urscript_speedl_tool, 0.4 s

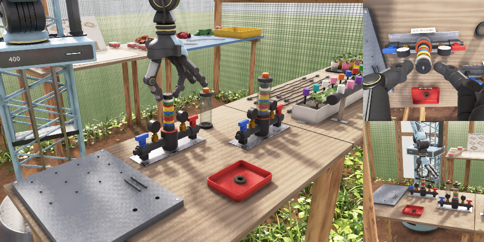R -48 282 936, -1 100 0, 80 1 61, 39, tips 0 -32 176, 30 124 157, 0 30 178, -30 125 157. Camera 459, -1 37 93, 100 2 0

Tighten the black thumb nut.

speedl(in_tool([0.000, 0.001, 0.000, 0.00, 0.00, -1.63]), a=5)
rq_move(207)
set_thumb([0.000, 0.014, 0.000])
set_index([0.000, 0.000, 0.000])
set_middle([0.000, -0.016, 0.000])
set_ring([0.000, 0.000, 0.000])
